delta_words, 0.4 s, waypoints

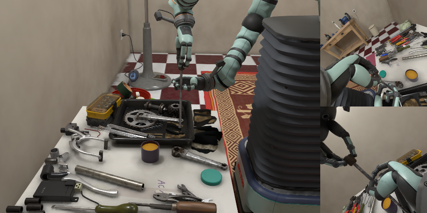R 61 386 860, -44 0 -90, -90 0 44, 0, tips 16 30 90, 19 44 92, 6 38 53. L 63 300 864, -13 99 -6, -27 2 96, 13, tips 12 -27 104, 18 -51 105, 3 -53 105. Camera 969, 0 46 89, 100 0 0

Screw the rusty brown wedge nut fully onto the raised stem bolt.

R up 1 tipaway 0 open 1t501508497i498491494m500499501 L right 0 open 2t500501500i500498500m500498500
